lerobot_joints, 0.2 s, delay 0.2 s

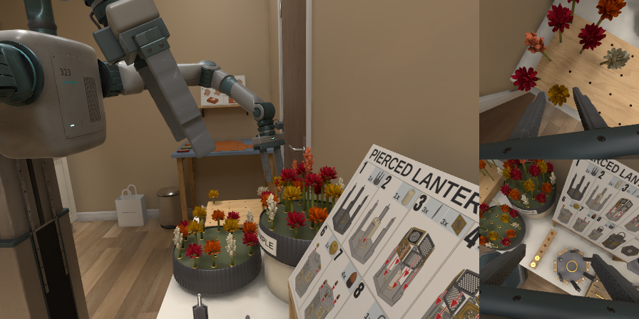R joints 103 79 -83 125 -85 84 -158, 515 -390 418, 34 16 -93, 43 -90 0, 128. L joints 97 47 -124 93 95 -49 -5, 660 315 142, 14 -16 -98, -74 -67 0, 53. Torso joints 843. Base. Camera 613 -780 475, -8 97 -23, 100 7 -5
{"right_j1.pos": 103.0, "right_j2.pos": 78.6, "right_j3.pos": -83.2, "right_j4.pos": 125.2, "right_j5.pos": -85.0, "right_j6.pos": 83.7, "right_j7.pos": -157.9, "right_grip.pos": 100, "left_j1.pos": 97.0, "left_j2.pos": 47.2, "left_j3.pos": -123.8, "left_j4.pos": 93.0, "left_j5.pos": 94.8, "left_j6.pos": -48.8, "left_j7.pos": -5.0, "left_grip.pos": 42, "t1.pos": 842.6, "forward.pos": 0.0, "left.pos": 0.0, "turn_left.pos": 0.0}

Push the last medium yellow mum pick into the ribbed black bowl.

{"right_j1.pos": 102.9, "right_j2.pos": 78.6, "right_j3.pos": -83.3, "right_j4.pos": 125.2, "right_j5.pos": -85.2, "right_j6.pos": 83.5, "right_j7.pos": -157.9, "right_grip.pos": 100, "left_j1.pos": 96.5, "left_j2.pos": 46.7, "left_j3.pos": -124.4, "left_j4.pos": 92.4, "left_j5.pos": 94.7, "left_j6.pos": -47.7, "left_j7.pos": -5.0, "left_grip.pos": 26, "t1.pos": 844.0, "forward.pos": 0.1, "left.pos": 0.1, "turn_left.pos": 0.0}
